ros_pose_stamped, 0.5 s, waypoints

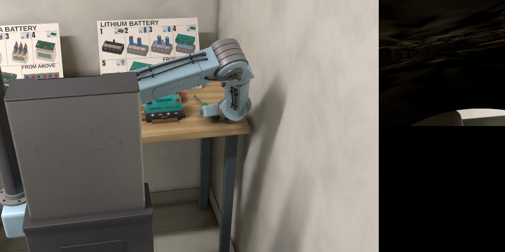R 450 -462 18, 85 16 -50, -19 98 0, 50. Camera -1031 -73 835, 85 -16 -50, -18 -98 1
pose: {position: {x: 0.4495, y: -0.4615, z: 0.0177}, orientation: {x: -0.082, y: 0.861, z: 0.048, w: 0.499}}
gripper: {position: 0.0502}

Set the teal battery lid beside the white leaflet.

pose: {position: {x: 0.4504, y: -0.4576, z: 0.0684}, orientation: {x: -0.082, y: 0.866, z: 0.046, w: 0.491}}
